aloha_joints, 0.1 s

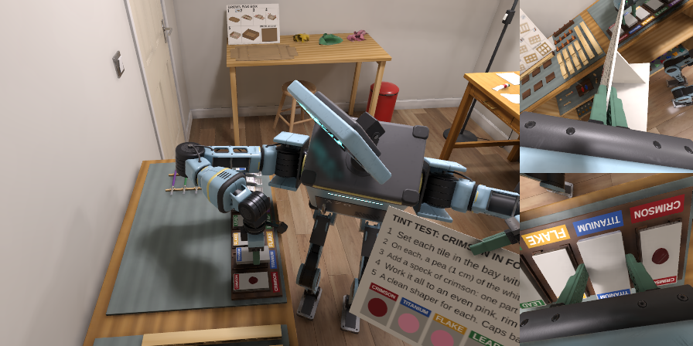R joints 146 67 -104 137 -81 88 -43, 377 -271 64, 0 0 -100, 92 38 0, 58. L joints 154 70 -75 103 -41 83 -67, 443 265 367, 18 -75 -64, -84 22 -49, 3. Torso joints 257. Base. Camera 1049 -22 972, -74 -25 -63, -32 95 -1
[2.685, 1.229, -1.304, 1.793, -0.722, 1.456, -1.176, 0.03, 2.548, 1.172, -1.807, 2.393, -1.419, 1.529, -0.759, 0.52, 0.257, 0.000, 0.000, 0.000]

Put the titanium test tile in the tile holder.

[2.686, 1.231, -1.302, 1.794, -0.723, 1.454, -1.178, 0.04, 2.544, 1.205, -1.810, 2.430, -1.497, 1.518, -0.750, 0.47, 0.257, 0.000, 0.000, 0.000]
